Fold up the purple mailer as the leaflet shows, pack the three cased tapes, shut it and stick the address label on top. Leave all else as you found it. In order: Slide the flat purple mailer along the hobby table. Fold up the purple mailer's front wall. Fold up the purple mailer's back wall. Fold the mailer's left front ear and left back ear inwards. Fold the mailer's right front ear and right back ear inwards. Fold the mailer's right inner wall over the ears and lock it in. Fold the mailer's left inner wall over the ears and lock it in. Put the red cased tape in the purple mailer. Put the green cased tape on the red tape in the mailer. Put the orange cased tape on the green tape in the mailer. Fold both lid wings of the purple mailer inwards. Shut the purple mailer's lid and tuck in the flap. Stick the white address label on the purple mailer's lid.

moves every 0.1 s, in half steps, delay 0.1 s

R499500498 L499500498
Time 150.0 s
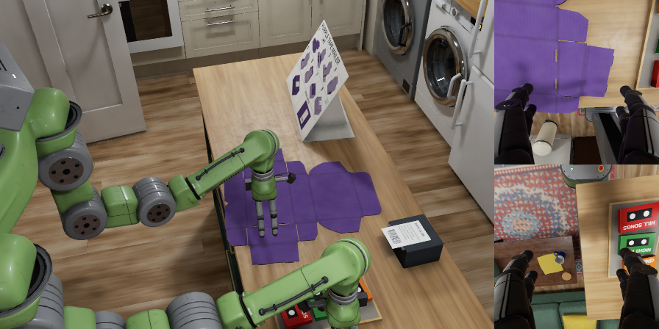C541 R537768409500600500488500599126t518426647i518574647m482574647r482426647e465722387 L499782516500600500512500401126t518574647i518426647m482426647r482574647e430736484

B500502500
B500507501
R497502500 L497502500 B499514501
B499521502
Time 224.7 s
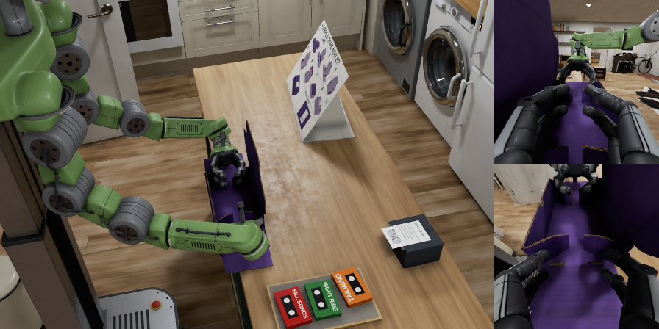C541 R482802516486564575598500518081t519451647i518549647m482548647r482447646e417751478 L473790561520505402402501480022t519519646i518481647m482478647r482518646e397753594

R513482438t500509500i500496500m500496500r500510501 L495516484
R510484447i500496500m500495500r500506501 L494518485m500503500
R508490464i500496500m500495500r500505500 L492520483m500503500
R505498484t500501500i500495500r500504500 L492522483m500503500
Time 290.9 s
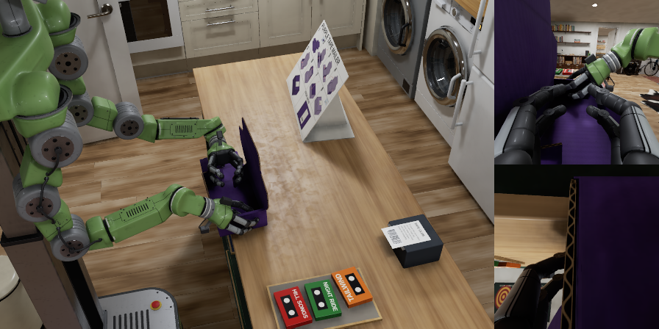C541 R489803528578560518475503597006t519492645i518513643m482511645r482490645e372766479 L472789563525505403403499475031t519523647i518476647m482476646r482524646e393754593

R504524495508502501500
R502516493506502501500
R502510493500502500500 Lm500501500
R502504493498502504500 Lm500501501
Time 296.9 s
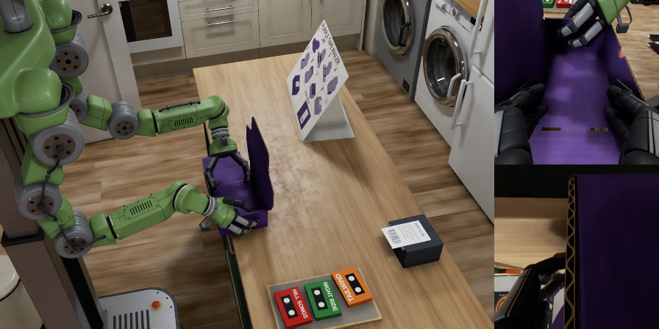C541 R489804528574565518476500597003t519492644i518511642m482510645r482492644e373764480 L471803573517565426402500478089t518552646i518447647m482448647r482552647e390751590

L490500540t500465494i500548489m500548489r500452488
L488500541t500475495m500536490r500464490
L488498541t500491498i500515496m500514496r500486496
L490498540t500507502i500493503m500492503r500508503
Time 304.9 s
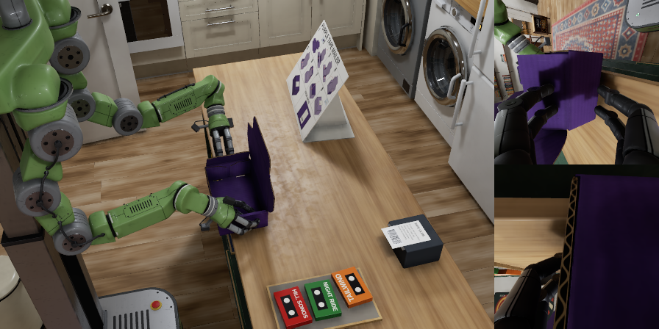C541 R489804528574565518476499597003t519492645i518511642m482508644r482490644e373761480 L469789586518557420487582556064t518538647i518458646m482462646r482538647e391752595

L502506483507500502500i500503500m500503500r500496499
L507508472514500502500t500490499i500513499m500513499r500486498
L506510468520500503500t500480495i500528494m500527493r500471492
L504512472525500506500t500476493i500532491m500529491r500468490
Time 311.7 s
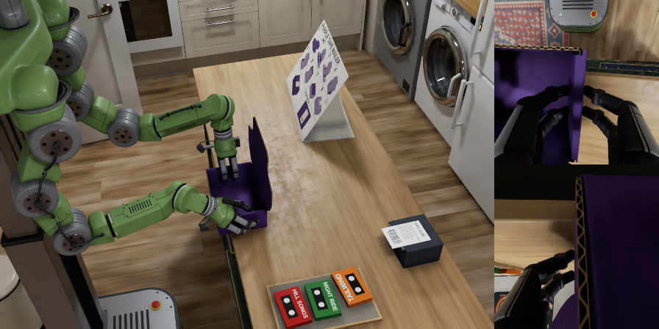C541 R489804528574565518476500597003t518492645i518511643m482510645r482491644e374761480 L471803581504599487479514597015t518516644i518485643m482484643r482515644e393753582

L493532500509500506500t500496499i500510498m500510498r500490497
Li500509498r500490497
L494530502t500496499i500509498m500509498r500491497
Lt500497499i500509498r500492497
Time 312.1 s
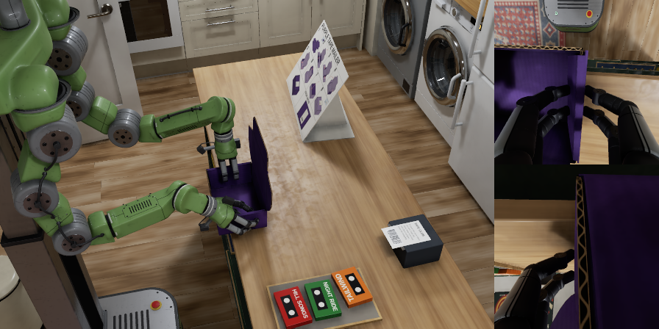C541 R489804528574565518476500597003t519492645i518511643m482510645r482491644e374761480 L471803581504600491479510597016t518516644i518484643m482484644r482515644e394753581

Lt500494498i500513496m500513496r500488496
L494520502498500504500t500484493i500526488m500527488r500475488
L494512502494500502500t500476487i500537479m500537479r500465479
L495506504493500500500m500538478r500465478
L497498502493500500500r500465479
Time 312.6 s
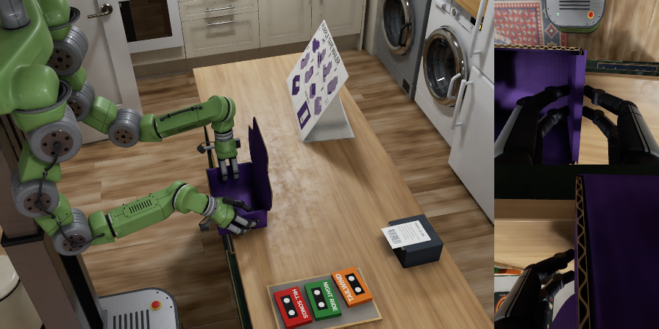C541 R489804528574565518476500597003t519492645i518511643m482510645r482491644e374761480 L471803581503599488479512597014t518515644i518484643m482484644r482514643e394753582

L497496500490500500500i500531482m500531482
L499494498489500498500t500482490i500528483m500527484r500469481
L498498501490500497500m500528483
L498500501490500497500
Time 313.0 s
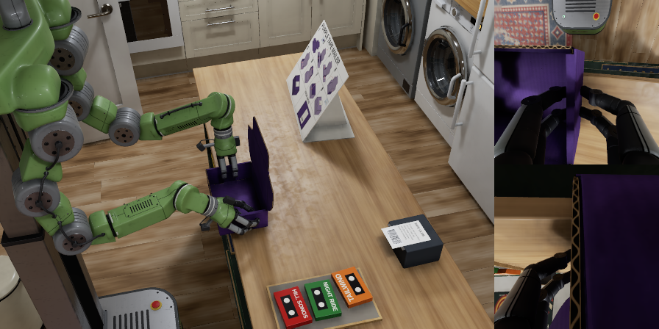C541 R489804528574565518476500597003t519492645i518511643m482510645r482491644e373761480 L470802582504598480479520596003t518510642i518491642m482490642r482510642e392753583

Rt499520489i500473484m500464475r500534478
Rt499523486i500470481m500461471r500537474
Li500530481m500530481r500470482
Rt500523486
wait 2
L499502498503500500500
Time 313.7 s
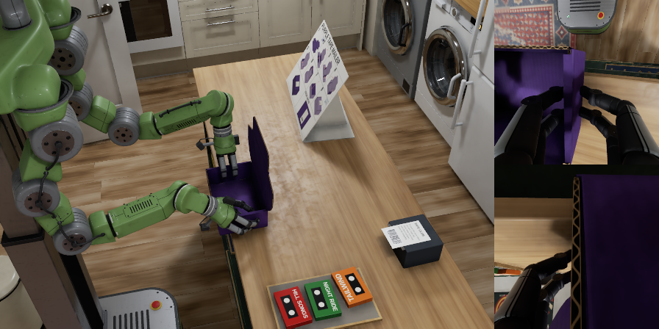C541 R489804528574565518476500597003t519492645i518511643m482510645r482491644e373761480 L470802582505597478479523595003t518510642i518491642m482490643r482510642e392753584

L500504497507500502500
L499504496511502504500
L499504496512502503500
L499504496512500503500
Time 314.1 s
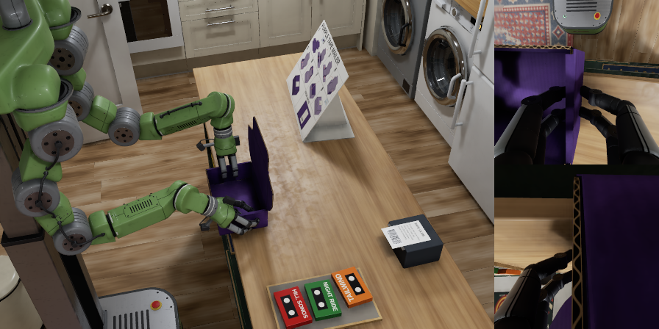C541 R489804528574565518476500597003t519492645i518511642m482510645r482491644e373761480 L470803582503599484479517596003t518510642i518491642m482491642r482510642e393753583

L499506496512500503500
L499506496512500503500
L499508496512500503500
L499508496512500503500
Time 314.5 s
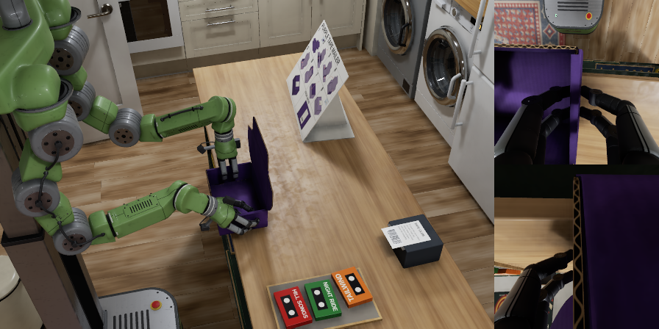C541 R489804528574565518476500597003t519492645i518511642m482510645r482491644e373761480 L470803582502600492478508597003t518511642i518491642m482491642r482510642e394753581

L499510496512500503500t500482490i500528482m500528483r500469481
L499510498510502503500
L499510498
hold
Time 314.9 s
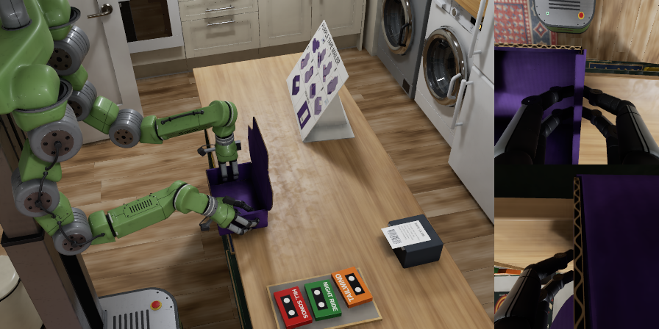C541 R489804528574565518476500597003t519492645i518511643m482510645r482491644e374761480 L470803581500600500479500598003t518511642i518492641m482491641r482510642e395752580

hold
L499512498501500502500t500488494i500521489m500520490r500476487
L499514498504500502500t500492497i500515493m500514494r500482491
L499516498507500502500t500495498i500510496m500510497r500486494
L498518497508500504500t500497499i500507498m500507498r500489496
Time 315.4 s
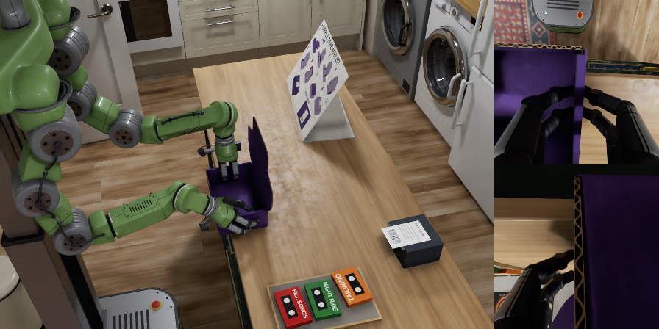C541 R489804528574565518476500597003t519492645i518511643m482510645r482491644e374761480 L470803581500600502479498598003t518511643i518492641m482491641r482511643e395752580

Lt500499499i500505499m500504499r500491497
L499520498505500504500t500499500i500503500m500503500r500493498
Lt500499500i500502500m500502500r500494498
Lt500500501m500502500
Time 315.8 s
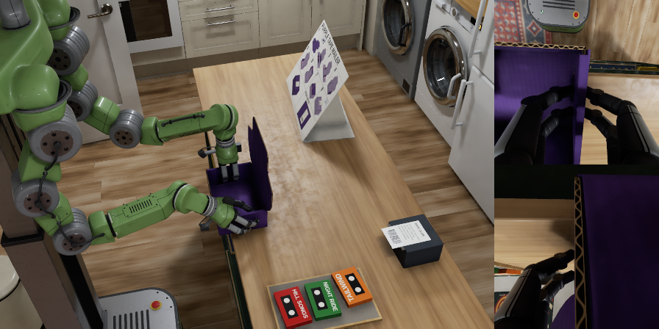C541 R489804528574565518476500597003t519492645i518511643m482510645r482491644e374761480 L470804581499600506478493597006t518512643i518491642m482490643r482511643e396752579

Li500502499r500495498
Lt500501500m500502500r500496499
L499506496t500497499i500506498m500506498r500492497
R507502492 L504502495t500488494i500520490m500521489r500480490
R513500488 L510500490t500479488i500530481m500531480r500469480
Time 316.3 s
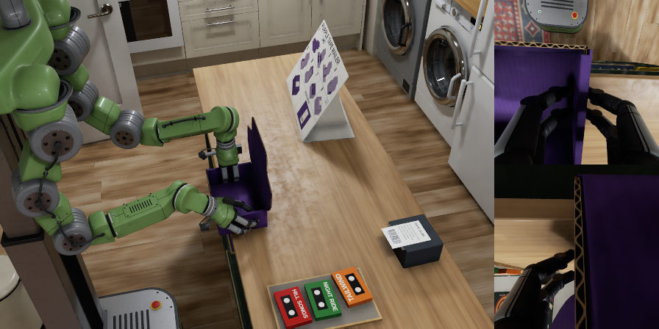C541 R489804527574565518476500597003t519492645i518511643m482510645r482491644e374761480 L471805581498600507478493597005t518512643i518491642m482490643r482511643e397752579

R522500483 L519498486500502500500i500530481r500469480
R529500478 L528498481r500469480
R534500475 L534500479
R538500471 L539500476500502500500
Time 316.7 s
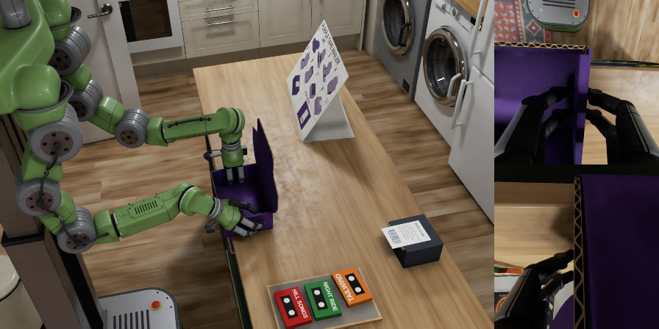C541 R494804525574565518476500597003t519492645i518511643m482510645r482491644e376761481 L476805578498600507479493597003t518511643i518492642m482491642r482510642e400751578

R543500470500502500500 L542500473
R543502470 L542502473
R542502469 L542502473
R540502470 L541502474
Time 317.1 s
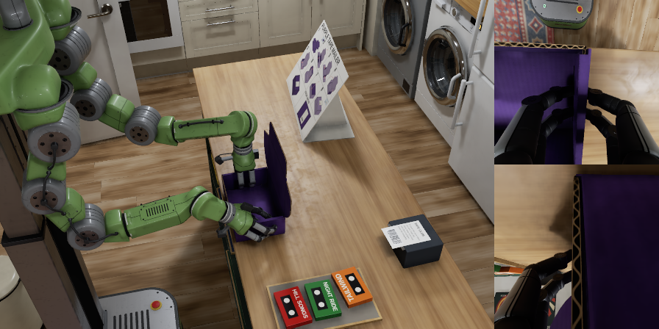C541 R505803519574565518477500597003t519492645i518511643m482510645r482491644e384762484 L486805573498600507479493598003t518511643i518492642m482491642r482510642e412746574

R535502474 L538502477
R528502477 L531502482
R520502483 L522502486500502500500
R513504488502502499500t500520489i500472483m500463474r500534478 L513502490
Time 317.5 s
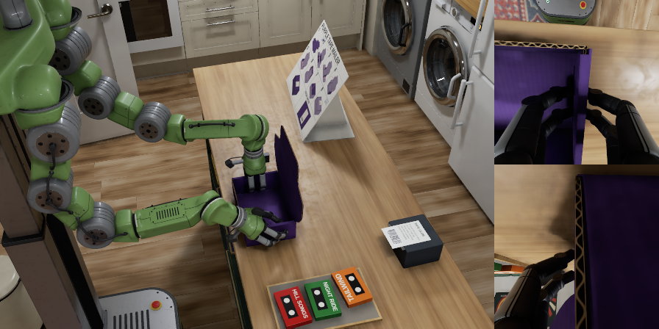C541 R511804515574565518477500597003t519492645i518511643m482510645r482491644e389762485 L493805569498600507480493598003t518511643i518492642m482491642r482510642e419741572

R506504491t500521488i500471482m500462472r500535476 L506502495
Rt500523486i500470480m500460470r500537474
hold
hold
Rt500512494i500483492m500477488r500521489 Lt500491496i500516492m500516492r500483492
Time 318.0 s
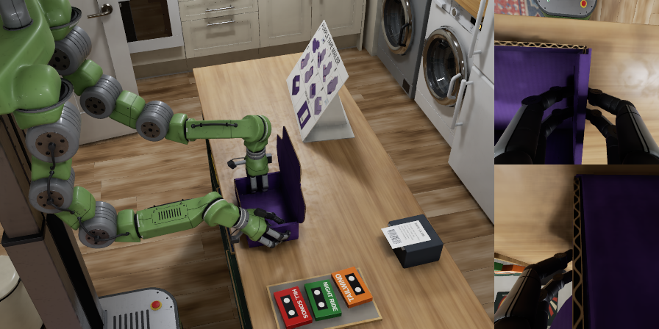C541 R512804514575564517478500597003t519492645i518511642m482510645r482491644e390762485 L494805568498600507480493598003t518511643i518492642m482491642r482510642e420741572

Rt500499500i500499500m500499500r500501500 L499502498500502500500t500499500i500501500m500501500r500499500
Ri500501500m500501500r500499500 Lt500501500i500499500m500499500r500501500
Rt500499500i500501500r500499500 Lt500501500i500499500m500499500r500501500
Rt500499500i500501500m500500499r500498500 L500502497t500502499i500499499m500499499r500501499
Rt500498500i500501500m500501500r500498500 Lt500503500i500499500m500498500r500502500
Rt500488501i500511502m500509501r500490501 Lt500508502i500491502m500491502r500508502
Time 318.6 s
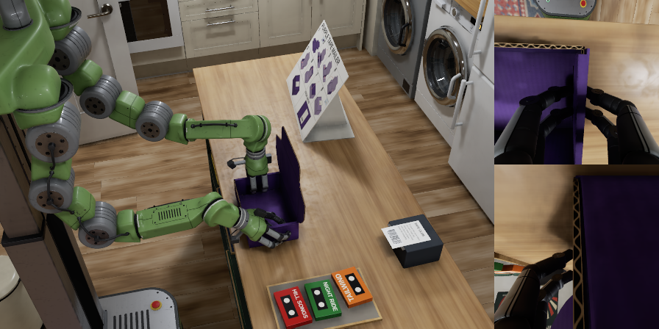C541 R512804514575564517478500597008t519490645i518514643m482513645r482489645e390762485 L494805568498600507481493598008t518513643i518488643m482488643r482512643e420741572

R499502496t500488501i500515502m500512501r500489501 Lt500508503i500487503m500489503r500510503
Rt500490501i500513503 Lt500508503i500487504m500490503r500509503
Ri500505501m500505500r500495501 Li500493502r500506502
Ri500499501m500501500r500497501 Lt500503501i500498501m500497501
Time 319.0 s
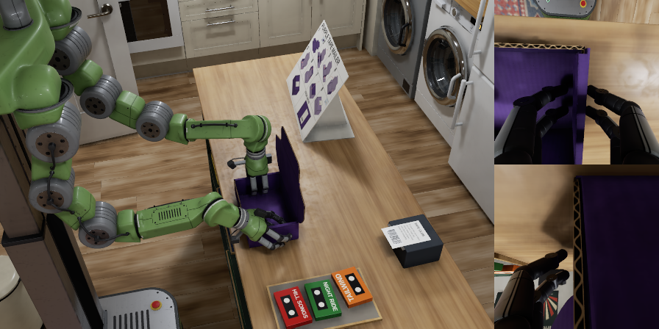C541 R512804514575564517478500597034t519477646i518528646m482524646r482478646e390762485 L494805568498600507481493598030t518522646i518476646m482478646r482522646e420741572

Ri500496500
Lt500501500r500501500
Lm500499500
Lr500501500
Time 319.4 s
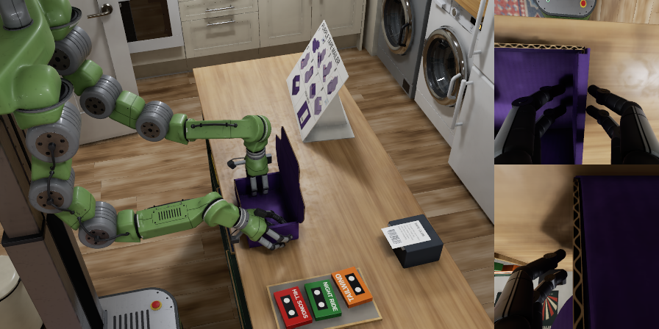C541 R512804514575564517478500597032t519477646i518524646m482524646r482476647e390762485 L494805568498600507481493598033t518525646i518475647m482476647r482524647e419741572

hold
R496494495499500506500t500498500i500501500m500501500r500499500 L500490497499500498500t500501500i500499500m500499500r500501500
R492476496496502515500 L499468498
R486460495495504526500t500497500i500502500m500502500r500497500 L497444500494500499500t500502500i500498500m500498500r500502500
R482452496494504532500 L499426498492500499500r500501500e495494524
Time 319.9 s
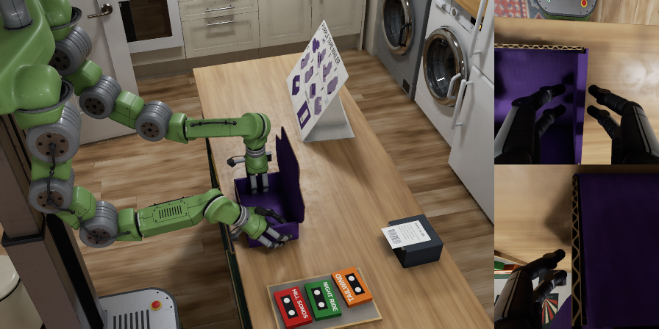C541 R511800514570570515479500598034t519475646i518525646m482525646r482476647e392760486 L494800568499600506481494598035t518525646i518475647m482475647r482525647e419740573

R479450496492504536500t500497500i500503500m500503500r500496500e553480518 L490424510492500499500t500502500i500498500m500498500r500502500
R481454494493502538500e563476520 L473432528490500500500e491500524
R480460490493500538500t500496500i500504500m500504500r500496500 L455450546487500500500m500499500r500502500
R478462487492500539500 L440464563486500498500t500501500i500499500m500499500
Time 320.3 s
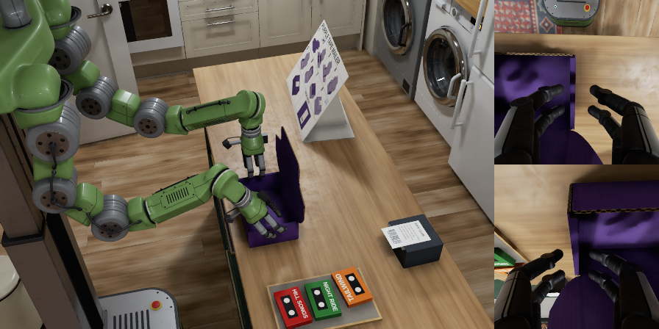C541 R507791514553584511481499598039t519472646i518527646m482527646r482472647e400757487 L491786571500600499481501598038t518527646i518473647m482473647r482527647e417740575

R471464482492500539500t500496500i500505500m500505500r500495500 L429474571487500500500t500501500i500499500m500498500
R464468472493500538500t500497500 L428474574487500500500t500501500m500499500r500501500
R460474463493500538500t500495500i500505500m500505500r500495500 L430476573487500500500t500502500i500498500m500498500r500501500
R460476460493498540500i500504500m500504500 L431476572488500501500t500501500m500499500
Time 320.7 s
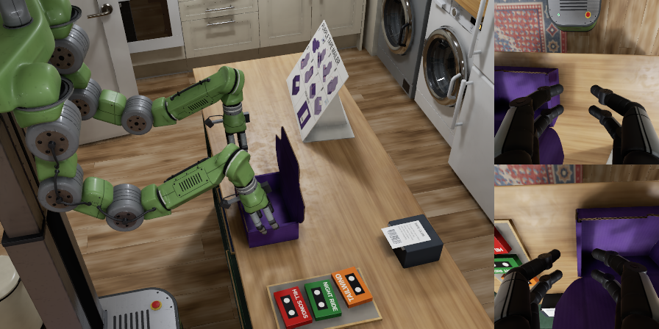C541 R498783509526596505481500598049t519467646i518532646m482532646r482467647e412747489 L475778588504599487481513597041t518528647i518472647m482471647r482528647e400742585

R461480462493498538500t500495500i500505500m500505500r500495500 L439480561491500502500i500499500r500501500
R466484465493500530500 L452484549491500502500
R476490475496500521500 L468490531
R490498487498500511500 L484498512498500501500
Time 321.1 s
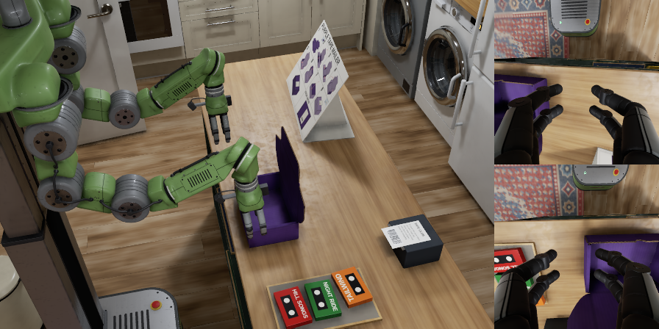C541 R491778503505600501481500598058t519462646i518537646m482537646r482463647e416741488 L465774600504598481481520596043t518529647i518471647m482471647r482529647e393739588

R498502494
hold
hold
hold
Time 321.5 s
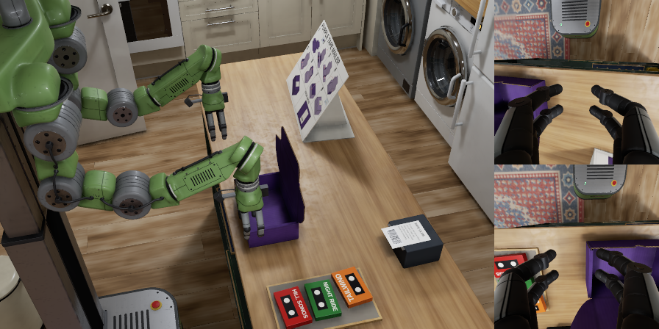C541 R489777501500600500481500598060t519462646i518538646m482538646r482462647e417738488 L463773601504598480481521596043t518529647i518471647m482471647r482529647e391738589

hold
R496502498
R496502498
R498502497
hold
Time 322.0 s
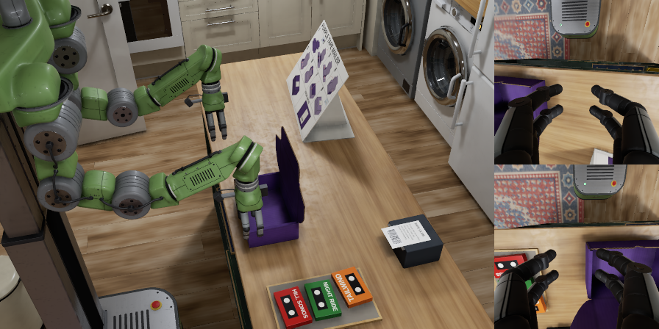C541 R489777502500600500481500598060t519462646i518538646m482538646r482462647e416738488 L463773601504598480481521596043t518529647i518471647m482471647r482529647e392738589

hold
B501497501
B504488506
B508475513
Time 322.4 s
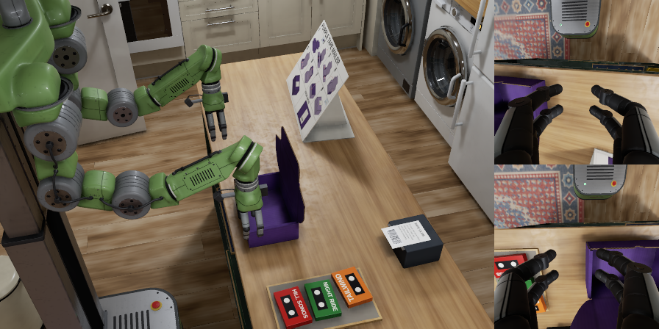C541 R489777501500600500481500598060t519462646i518538646m482538646r482462647e417738487 L463773601504598480481521596043t518529647i518471647m482471647r482529647e392738588

B513462520
B517452524
B519446527
B519444528
